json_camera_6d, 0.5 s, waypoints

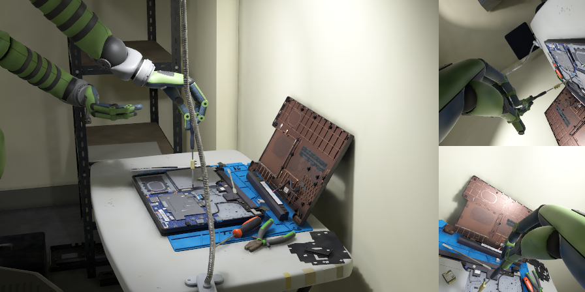R -71 -56 1432, 35 88 32, 93 -36 -2, 1, tips 17 33 147, 24 48 142, 6 50 141. L -225 -98 1561, 98 6 -17, 18 -31 93, 26, tips 15 -20 147, 23 -62 144, 7 -62 144. Camera 597, 0 -95 -31
{"right": {"position": [-0.071, -0.056, 1.432], "rotation": [-0.099, -0.305, 0.947, 0.932, -0.361, -0.019], "gripper": 0.001, "thumb": [0.017, 0.033, 0.147], "index": [0.024, 0.048, 0.142], "middle": [0.006, 0.050, 0.141]}, "left": {"position": [-0.225, -0.098, 1.561], "rotation": [-0.005, 0.948, 0.320, 0.182, -0.313, 0.932], "gripper": 0.026, "thumb": [0.015, -0.020, 0.147], "index": [0.023, -0.062, 0.144], "middle": [0.007, -0.062, 0.144]}}

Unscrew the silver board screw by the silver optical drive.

{"right": {"position": [-0.070, -0.057, 1.434], "rotation": [0.527, -0.250, 0.813, 0.799, -0.181, -0.574], "gripper": 0.000, "thumb": [0.017, 0.047, 0.145], "index": [0.021, 0.038, 0.137], "middle": [0.006, 0.043, 0.138]}, "left": {"position": [-0.225, -0.098, 1.560], "rotation": [-0.005, 0.948, 0.320, 0.182, -0.314, 0.932], "gripper": 0.027, "thumb": [0.015, -0.020, 0.146], "index": [0.023, -0.062, 0.144], "middle": [0.007, -0.062, 0.144]}}
